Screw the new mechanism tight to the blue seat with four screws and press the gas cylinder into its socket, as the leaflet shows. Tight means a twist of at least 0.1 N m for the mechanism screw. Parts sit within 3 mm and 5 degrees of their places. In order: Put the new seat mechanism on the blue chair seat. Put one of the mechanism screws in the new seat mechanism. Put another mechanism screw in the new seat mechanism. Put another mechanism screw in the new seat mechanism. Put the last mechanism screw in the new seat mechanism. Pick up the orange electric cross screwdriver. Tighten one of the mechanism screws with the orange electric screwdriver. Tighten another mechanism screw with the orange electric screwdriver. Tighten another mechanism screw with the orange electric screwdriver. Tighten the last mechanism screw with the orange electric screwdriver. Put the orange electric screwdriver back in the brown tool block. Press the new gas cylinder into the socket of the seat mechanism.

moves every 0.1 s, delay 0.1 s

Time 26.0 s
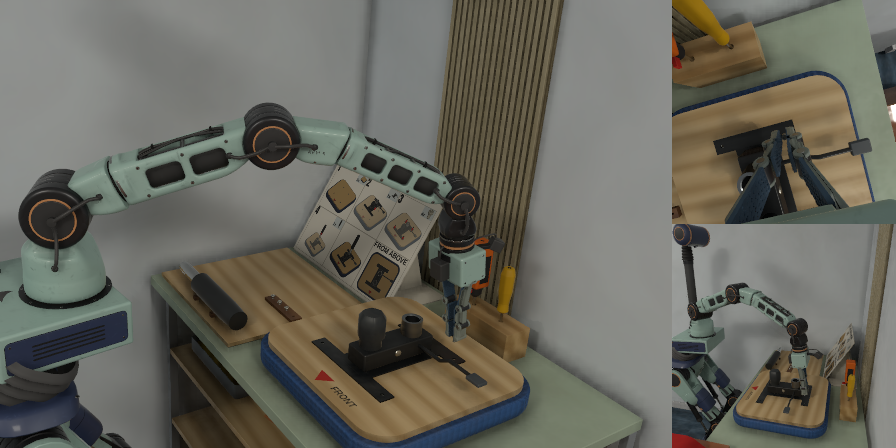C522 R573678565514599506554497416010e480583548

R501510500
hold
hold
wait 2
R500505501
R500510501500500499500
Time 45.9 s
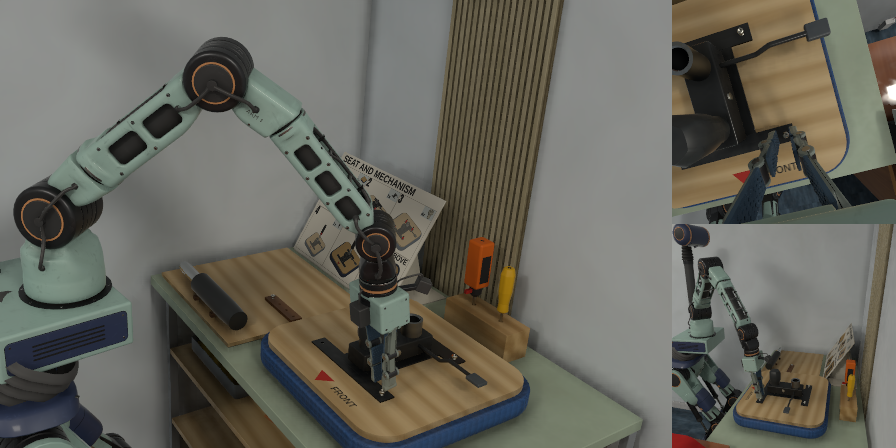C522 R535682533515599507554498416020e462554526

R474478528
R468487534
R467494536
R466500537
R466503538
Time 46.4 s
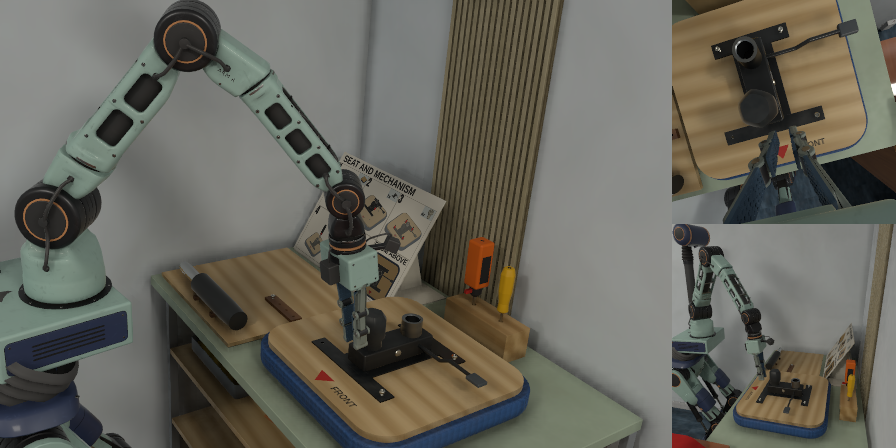C522 R520672548516598507554497416020e449542534

R467505539
R468506539
R471506540
R472505542
R475505544
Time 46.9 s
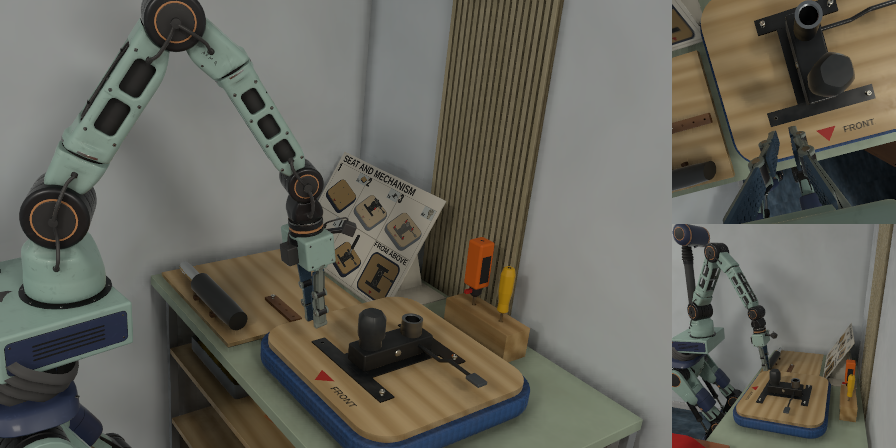C522 R502675570516598508554498416020e442538546

R478505544
R479506547
R482506546
R484506548
R486506549
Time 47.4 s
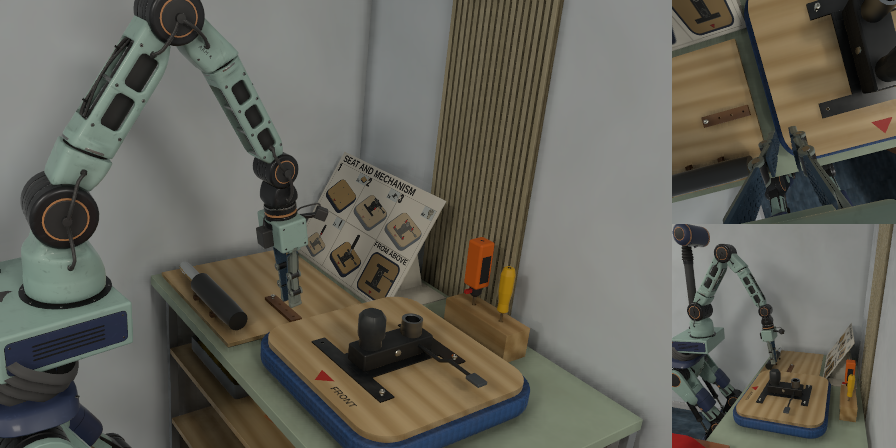C522 R490678595516598508554498416020e437539561

R488505549
R490505549
R490506550e500514525
R491506550e500515525
R491509546e499516527
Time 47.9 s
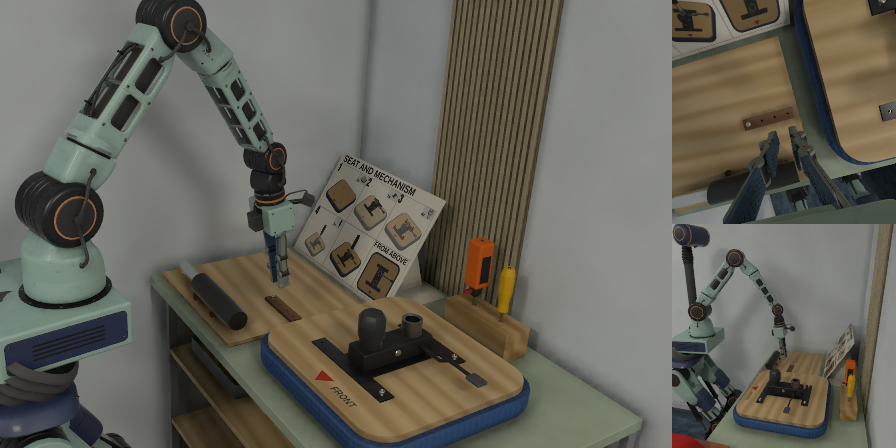C522 R484681623515598508554499416020e435545577

R492514541e499518527
R495517529
R497517516
R499512506
R500506501
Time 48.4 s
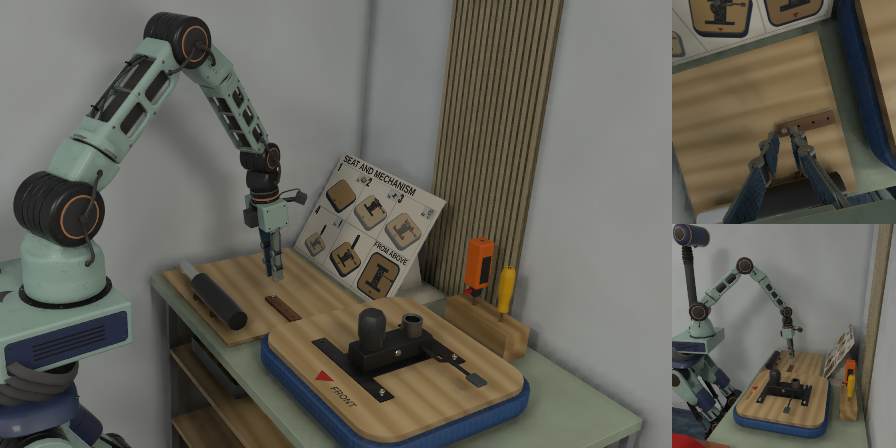C522 R480688642515599508554499416020e435555590

hold
hold
hold
R500508500
R500515500
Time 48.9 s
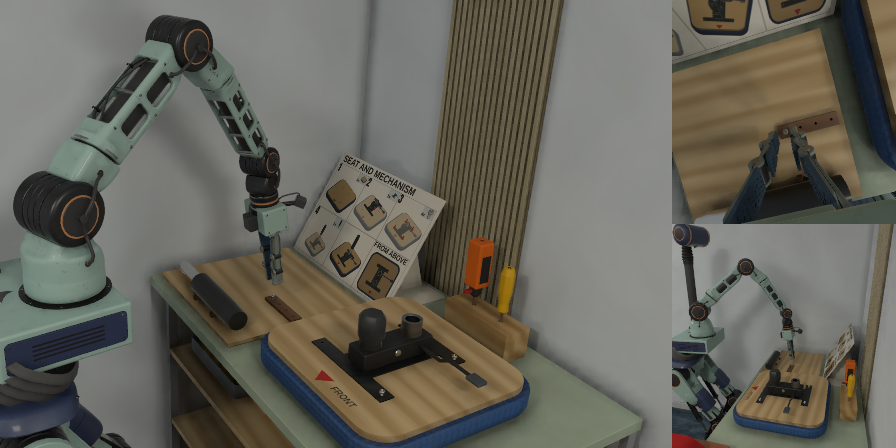C522 R480689642515598509554500416020e435555590

R500516500
R500513500
R500510500
R500509500
R500508500
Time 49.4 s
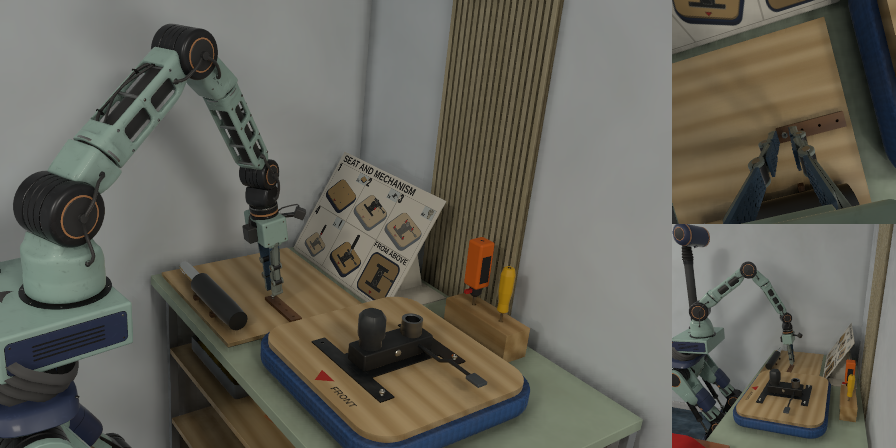C522 R480697642515598509554500416020e437560594

R500507500
R500504500
hold
hold
R500500499501500500480
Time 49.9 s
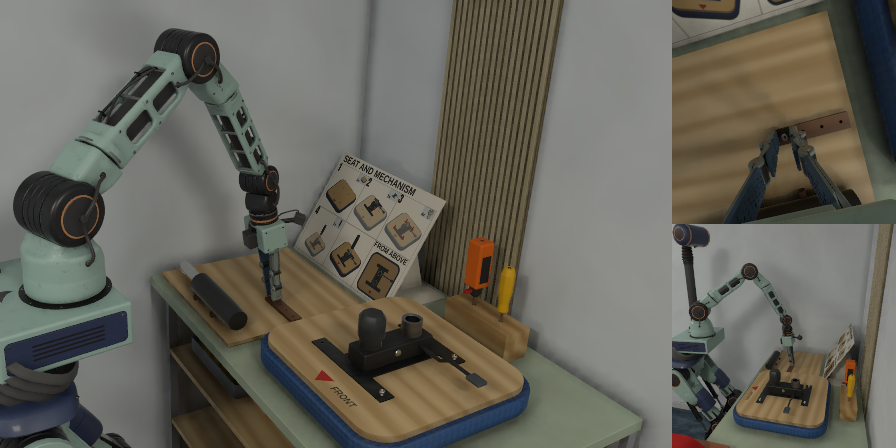C522 R480700642515598509554500416020e438562595

hold
R500500500
hold
hold
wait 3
R500490500
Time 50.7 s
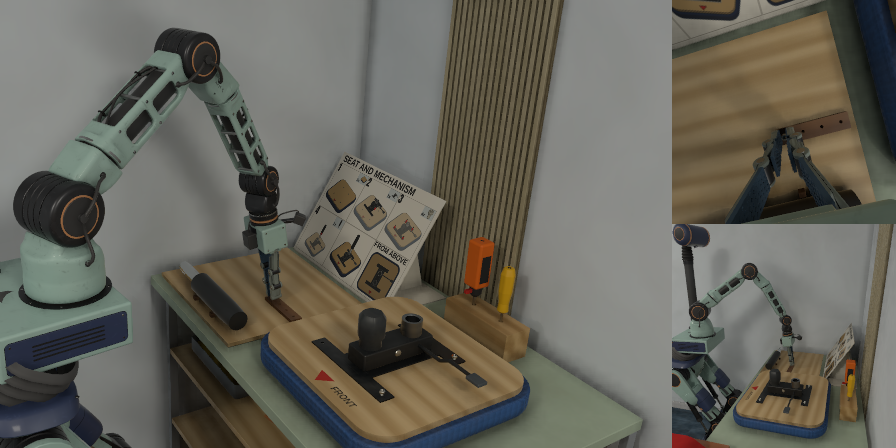C522 R480700642515598510554500416010e438561595

R501479498
R505472489
R510473478
R516477466
R518483457
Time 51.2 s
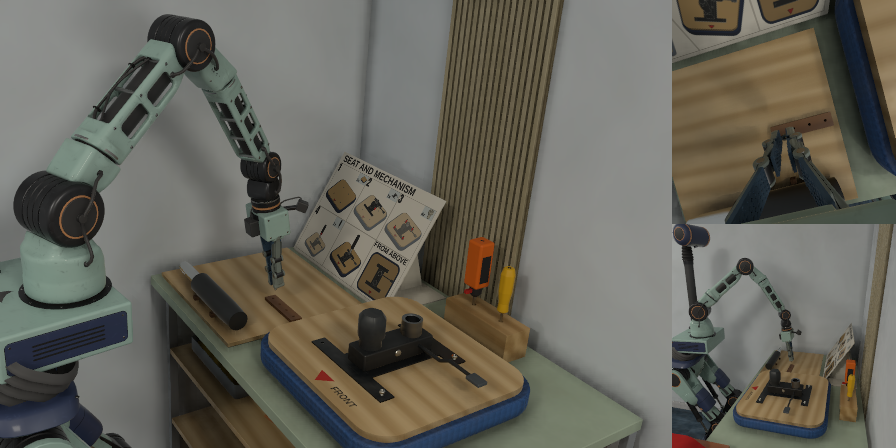C522 R482689637516598510554500416010e437554587

R520488453
R521491453
R520492453
R520492452
R520492452
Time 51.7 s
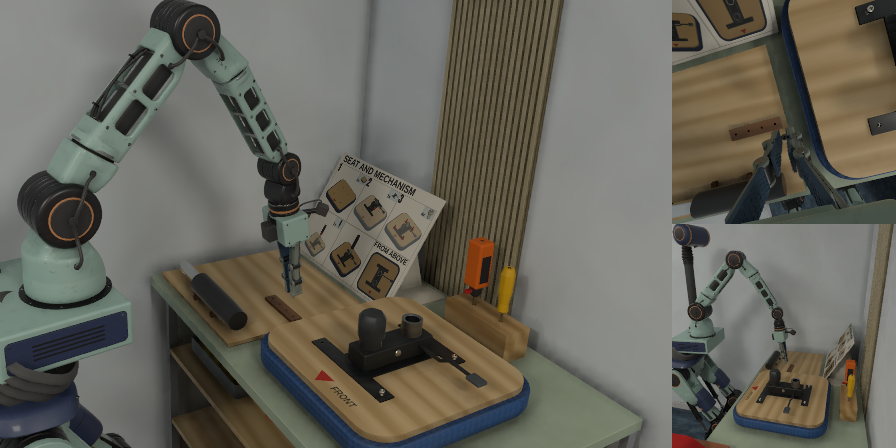C522 R493682612515598510554500416010e442546570

R521493452
R521493453
R520494453
R517498457
R514504466
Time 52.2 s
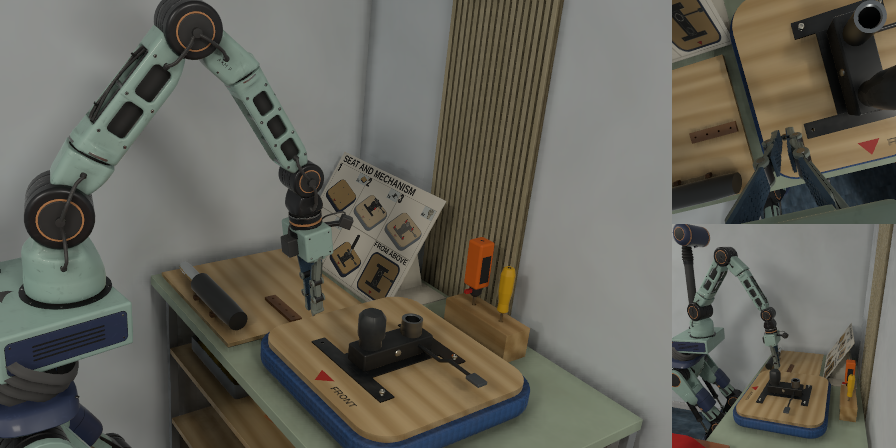C522 R504678585515598509554499416010e446542553

R509511479
R505514491
R501509498
hold
hold
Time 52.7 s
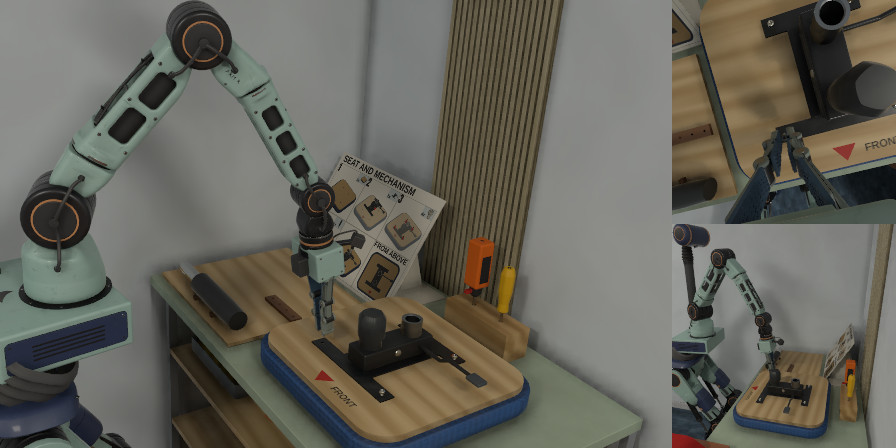C522 R509683575515598509554499416010e451545548

R500500500
R500501500
R500505500
R500509499
R500509499
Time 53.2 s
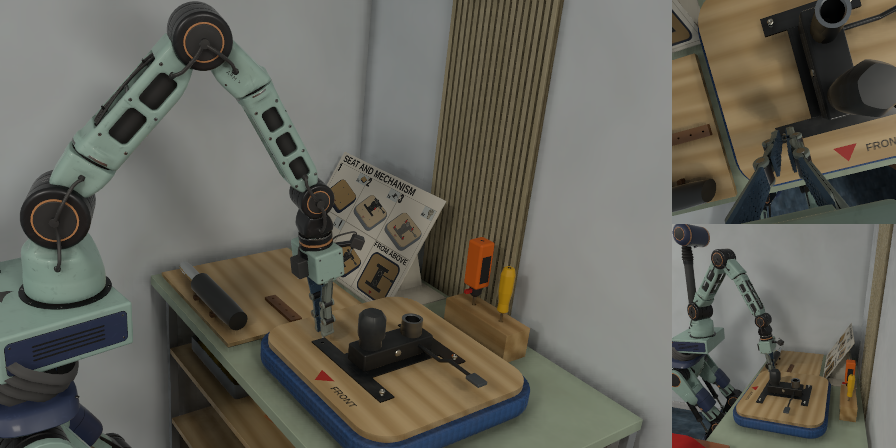C522 R509684575515598509554499416010e452545548

R500506500
R500504500
R500505500
R500505500
R500504500
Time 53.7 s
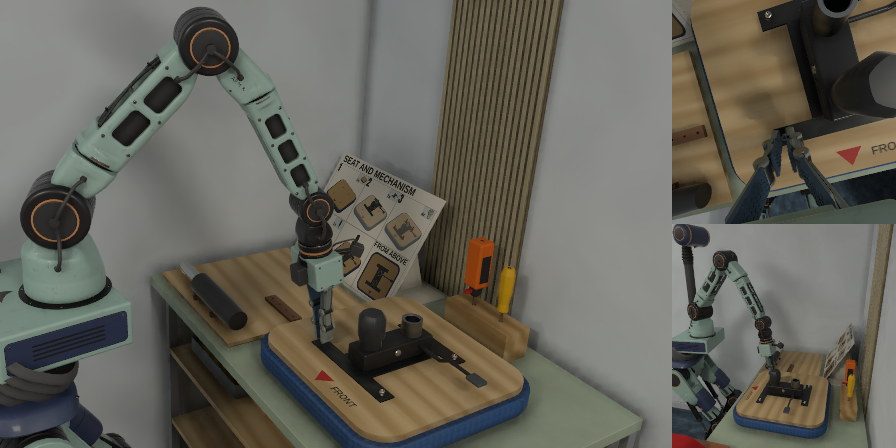C522 R509688575515598509554499416010e454547549

R501502500
R501502500
R501502500501500500500
hold
hold
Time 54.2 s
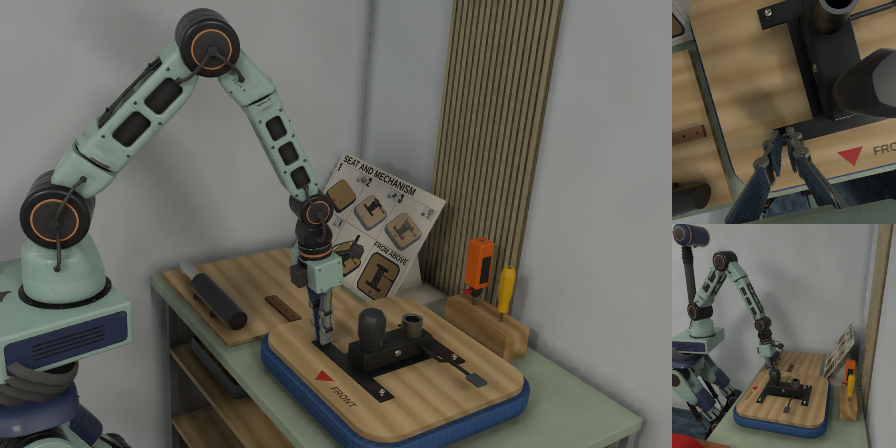C522 R509688575515598509554500416010e455548549

R501502500500500500514
R501502500500500500510
hold
hold
R500497500
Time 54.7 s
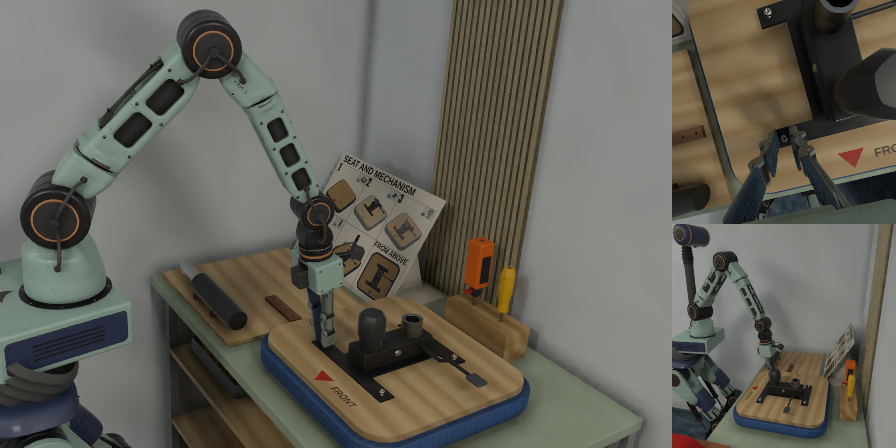C522 R509689575515598509555500416020e455548548

R501488501
R503478502
R511469506500500499500
R521464511502499497540
R530466516505498494540
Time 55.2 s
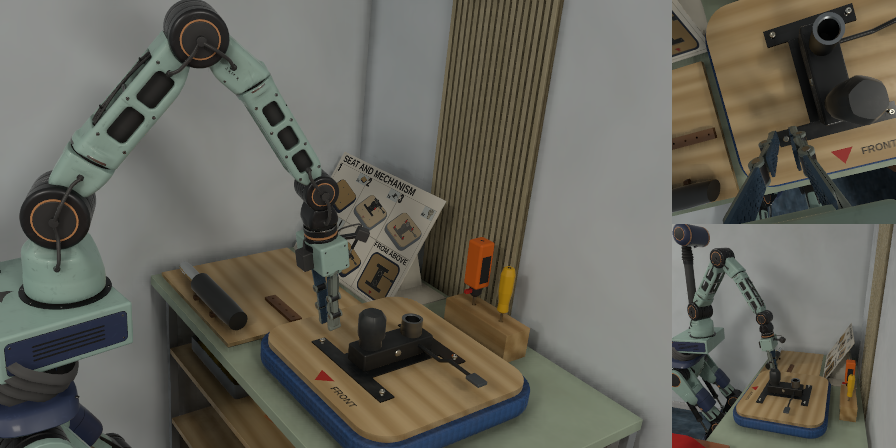C522 R512678577517598510555499416020e450544547

R537470518507497491540
R542473520507497490540
R543476521507497490533
R542478521507497490500
R542478521507497490500
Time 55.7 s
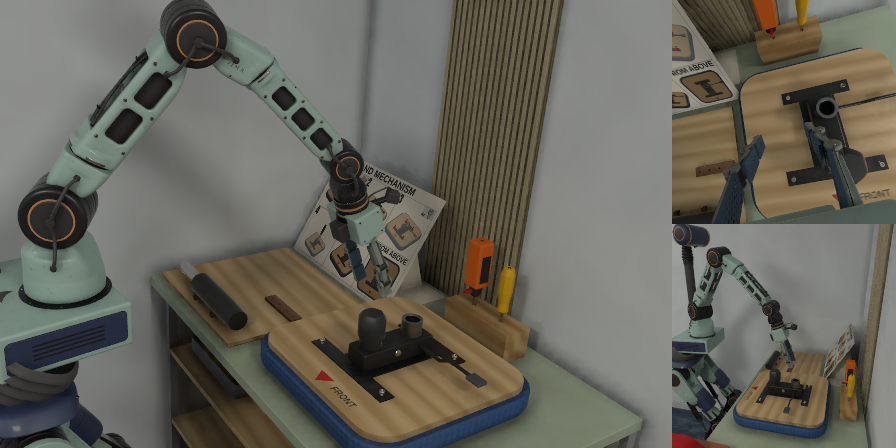C522 R533662587531592522559499419074e450543543

R543477521507497490500
R542478521507497490500
R542478521507498490500
R543478522507497490500
R541481521507497490500
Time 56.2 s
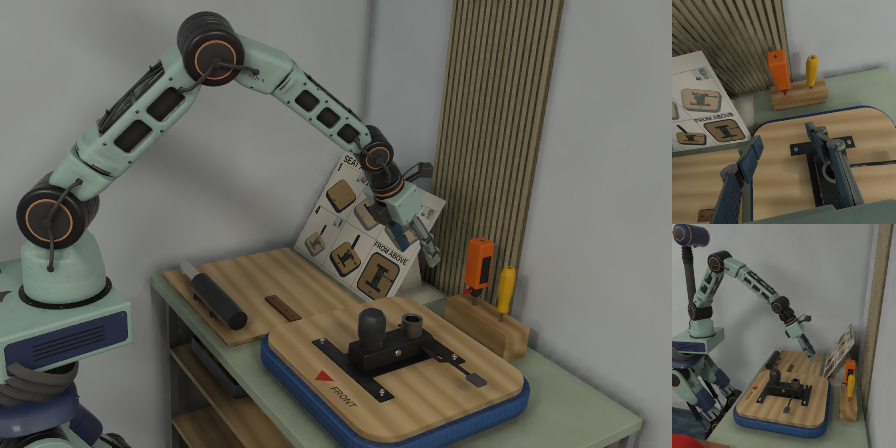C522 R556649599545582535563498423074e457549541

R537485518507498490500
R528493515505499493500
R517501511
R508502507
R502501502
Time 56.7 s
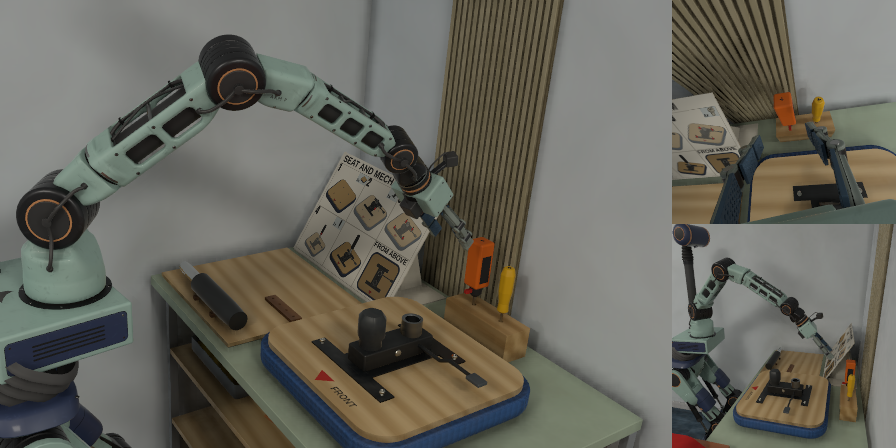C522 R572645608552574543566497425074e465557541

hold
hold
hold
hold
R507506505500503500500
R516514512500507500500
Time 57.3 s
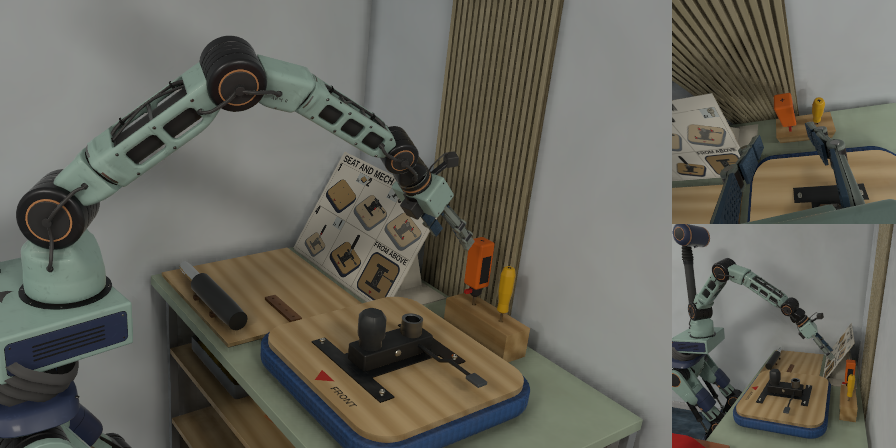C522 R572645608553574543566497424074e465558541

R524524519500509500500
R529529521500509500500
R528533519500506499500
R525532516
R520526512
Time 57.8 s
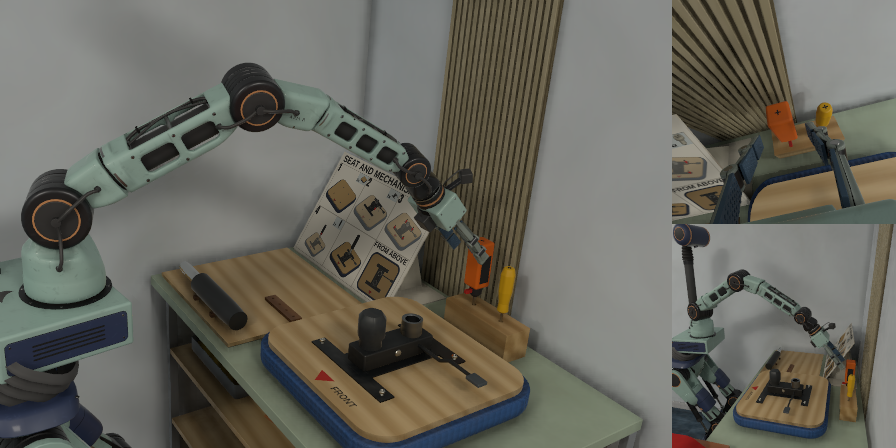C522 R585657617557574536555498417074e473572557

R514518509
R510513506
R507510504
R504506502
hold
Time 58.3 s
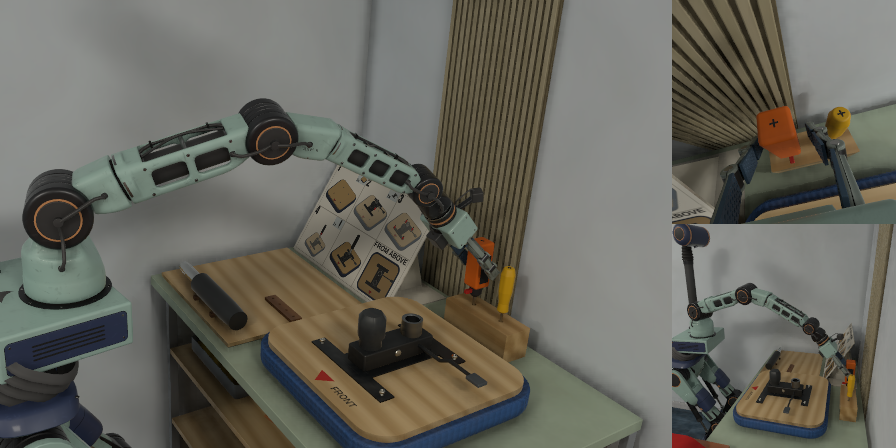C522 R592667622558573536555498416074e478586562

hold
R500500500
hold
R500500500500500500460
R500500500500500500460
R500500500500500500460
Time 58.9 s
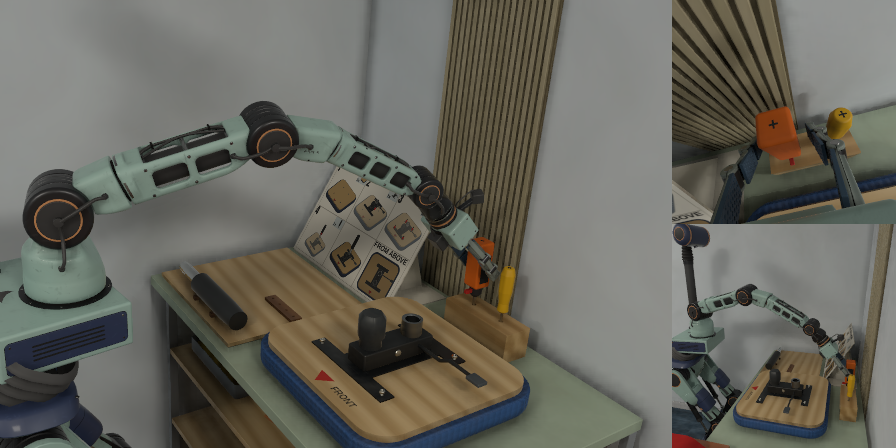C522 R593667622558573536555498416071e478587563

R500500500500500500460
R500500500500500500460
R500500500500500500460
R500500500500500500490
R500500500500500500490
R500500500500500500490
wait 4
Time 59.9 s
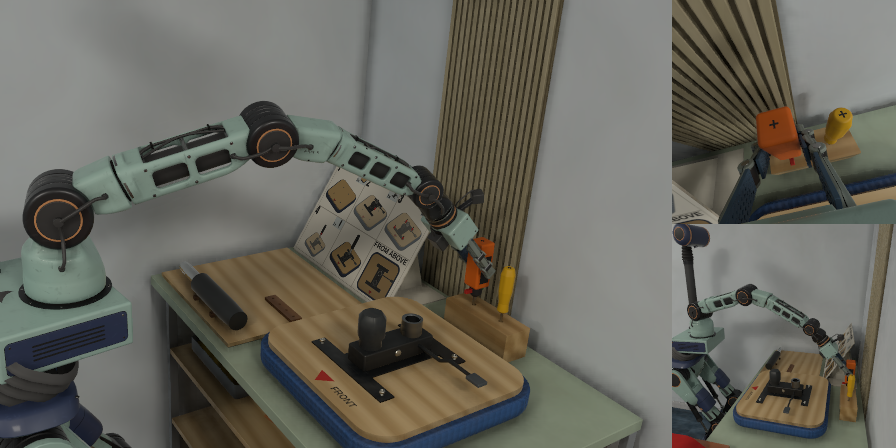C522 R593667622558573536555498416041e478587563

R501489500
R501476501
R501460501
R499454500
R496460497
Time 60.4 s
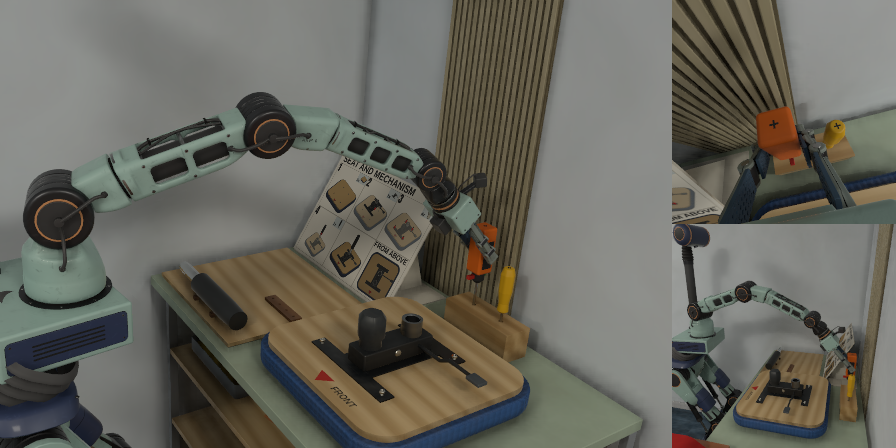C522 R593656622558573536554498416041e476583563

R491471493
R480480486500497500500
R468485478500494500500
R459489472500493500500
R456492471500493501500
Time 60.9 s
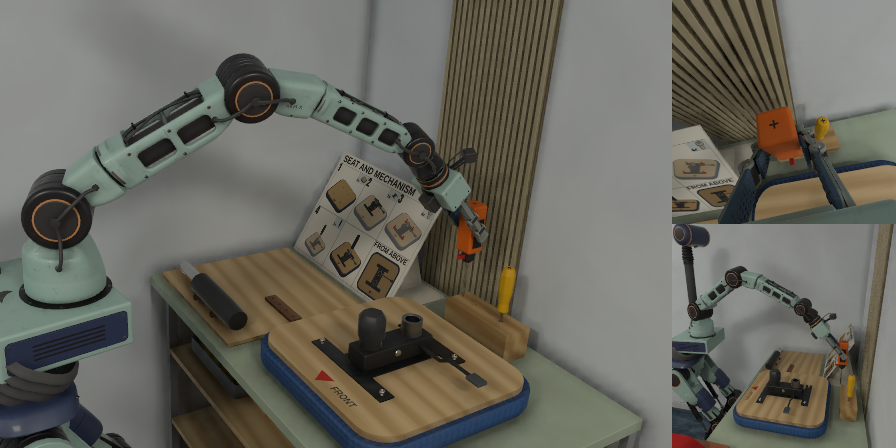C522 R582644614557572539559497419041e470566554

R455495471500493502500
R455495470500493501500
R459497472500493501500
R464500476500493501500
R476506484500495501500
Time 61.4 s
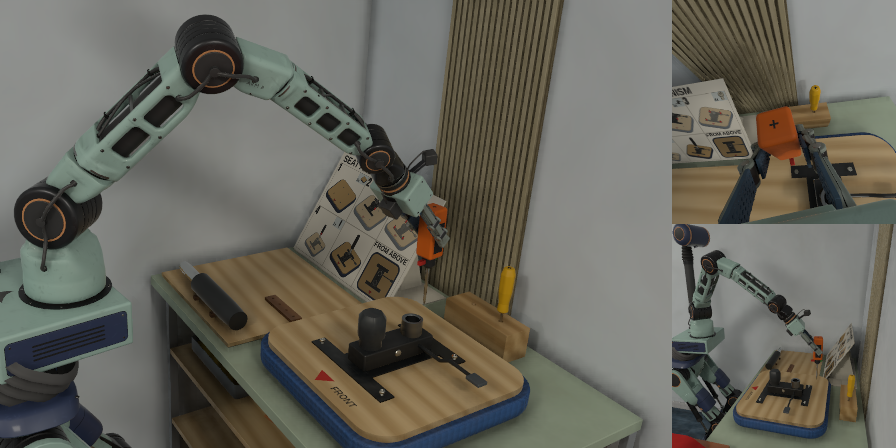C522 R558642598551573545568496427041e458549532

R488509492
R495508498
hold
hold
hold
R500506499
